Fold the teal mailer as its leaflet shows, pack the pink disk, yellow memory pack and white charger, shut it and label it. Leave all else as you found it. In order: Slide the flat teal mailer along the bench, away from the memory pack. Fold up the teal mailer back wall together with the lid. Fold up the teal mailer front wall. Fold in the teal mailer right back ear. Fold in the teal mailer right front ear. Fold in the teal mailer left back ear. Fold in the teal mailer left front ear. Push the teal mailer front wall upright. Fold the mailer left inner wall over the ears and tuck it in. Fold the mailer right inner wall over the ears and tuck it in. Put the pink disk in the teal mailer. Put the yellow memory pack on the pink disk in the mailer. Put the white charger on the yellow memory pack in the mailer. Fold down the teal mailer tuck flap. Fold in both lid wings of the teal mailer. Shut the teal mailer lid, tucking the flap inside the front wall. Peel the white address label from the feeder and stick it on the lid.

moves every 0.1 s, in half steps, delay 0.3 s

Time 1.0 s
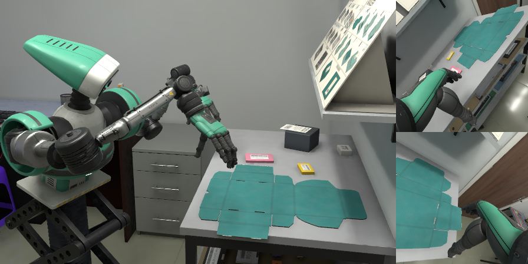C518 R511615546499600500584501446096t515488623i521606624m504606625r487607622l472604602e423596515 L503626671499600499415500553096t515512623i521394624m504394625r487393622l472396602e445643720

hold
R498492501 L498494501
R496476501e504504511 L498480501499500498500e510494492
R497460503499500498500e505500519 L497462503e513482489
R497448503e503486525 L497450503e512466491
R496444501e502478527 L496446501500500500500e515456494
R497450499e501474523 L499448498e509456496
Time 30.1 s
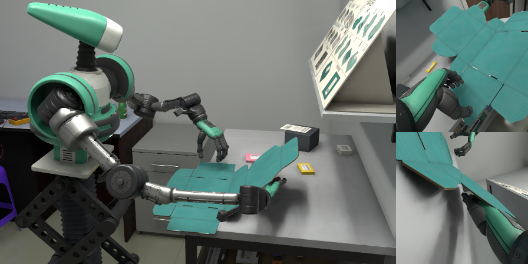C518 R557656543560575528500465593030t555604575i527644597m505653602r483645597l461620589e452623526 L514649638497599490413502549062t515492624i521415625m504415625r488414621l472412609e443621721

L506528498500494500500
L500528500
L500520500
L498522501t500499501
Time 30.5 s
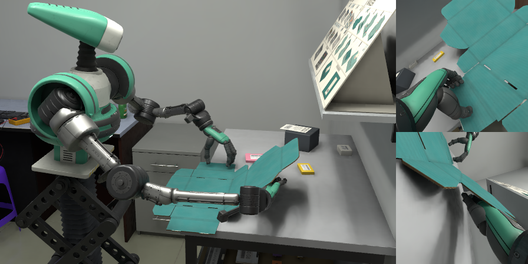C518 R557656543560575528500465594030t555604575i527644597m505653602r483645597l461620589e452623526 L519656638497599488406501535062t515492624i521415625m504415625r488414621l472412609e444626717

hold
hold
R503496501499498496500 Lm500499501
R504476505500488478500 Lt500499501
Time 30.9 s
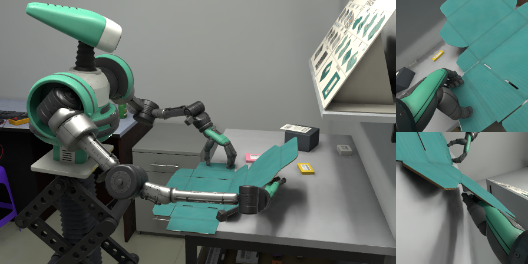C518 R557656543560574528500464593030t555604575i527644597m505653602r483645597l461620589e452623526 L519656638497599489406501535062t515492624i521415625m504415625r488414621l472412609e444626716

R506454509502478461500
R500438511498474451500 Lm499498501
R492432512494474451500 L498522501
R477432513490476452500
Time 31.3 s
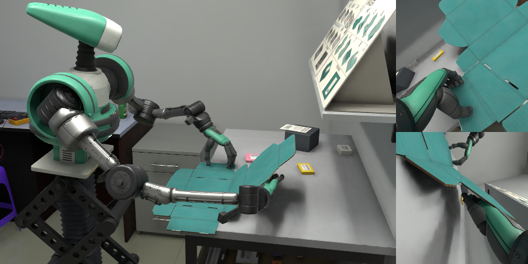C518 R557650544569564534487465593030t555604575i527644597m505653602r483645597l461620589e452623526 L519655638497599489406501535062t515492625i521415625m504415625r488414621l472412609e444626716

R467436515488480453500 Lt500499500
R455444518485484456500
R445452519485484463500e450532481
R438466522487486473500m500501499
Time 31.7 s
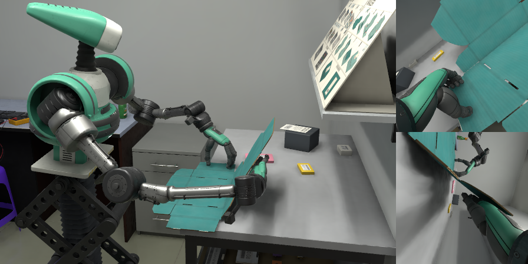C518 R553635547581539543461482590029t555604575i527644597m505653603r483645597l461620589e448626524 L519655638497599489406501535062t515492625i521415625m504415625r488414621l472412609e444626716

R436480527487486484500 Lm500497501
R443496531484484493500i500501499
R454510535482482503500 Lt501498500
R471524535479478506500i500500499
